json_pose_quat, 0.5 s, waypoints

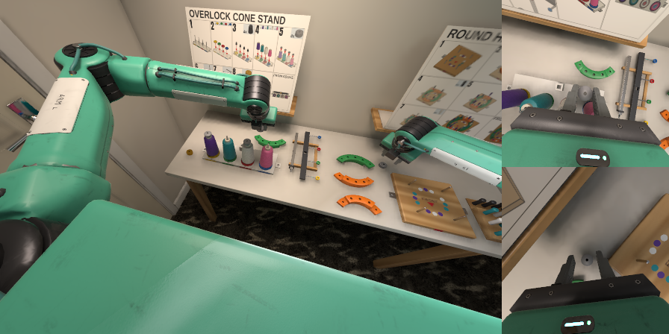R 692 -415 57, 35 -30 -89, -65 -76 1, 42. L 612 116 163, 46 1 -89, 4 -100 0, 28. Base. Camera 126 19 587, 56 16 -81, 27 -96 0
{"right": {"position": [0.692, -0.415, 0.057], "rotation": [0.085, 0.912, -0.333, 0.222], "gripper": 0.042}, "left": {"position": [0.612, 0.116, 0.163], "rotation": [0.003, -0.971, -0.018, -0.239], "gripper": 0.028}, "base": [0.000, 0.000, 0.000]}

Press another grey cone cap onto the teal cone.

{"right": {"position": [0.692, -0.414, 0.058]}, "left": {"position": [0.556, 0.222, 0.175], "rotation": [-0.023, -0.969, 0.075, -0.235], "gripper": 0.000}}
